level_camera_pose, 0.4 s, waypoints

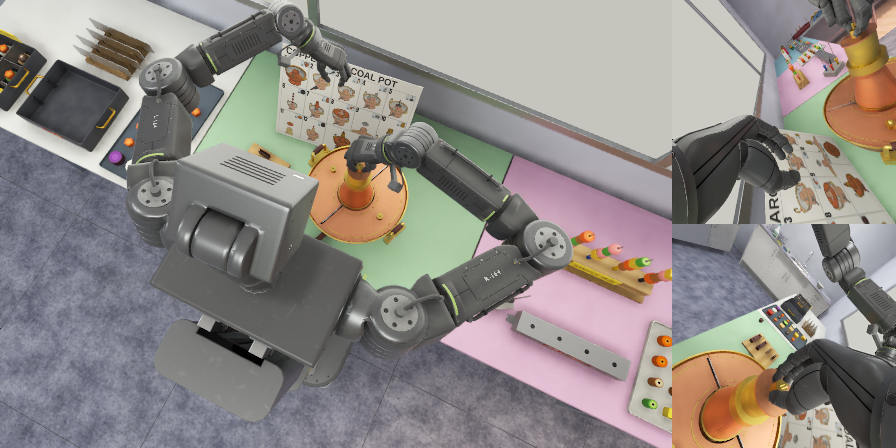R 54 881 379, -2 100 4, -93 -3 35, 10, tips 13 27 104, 20 48 105, 6 51 106, -9 36 47, -18 35 43. L -6 895 628, 9 100 -2, -97 9 24, 21, tips 13 -23 105, 20 -57 106, 5 -57 105, -9 -34 55, -18 -33 50. Base. Camera 1228, 0 96 26, 100 0 0
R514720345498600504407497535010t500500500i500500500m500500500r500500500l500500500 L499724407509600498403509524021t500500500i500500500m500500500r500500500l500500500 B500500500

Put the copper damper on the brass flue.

R513718345498600504407497535015t500497500i500503500m500503500r500499501 L479734406508600498404508525038t500509500i500492500m500492500r500500499
